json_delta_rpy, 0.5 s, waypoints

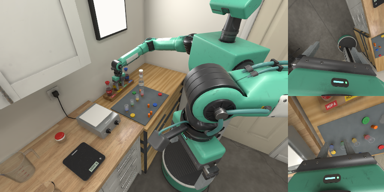R 589 -446 209, 0 0 -100, -84 -54 0, 51. L 541 450 589, 0 0 -100, 0 -100 0, 110. Base. Camera 689 583 932, -23 -74 -64, -95 30 -1

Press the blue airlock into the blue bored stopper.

{"right": {"position": {"x": -15.8, "y": 123.6, "z": -72.2}, "rotation": {"roll": 0.1, "pitch": 0.0, "yaw": 0.0}}, "left": {"position": {"x": 0.4, "y": 0.7, "z": -0.2}}}
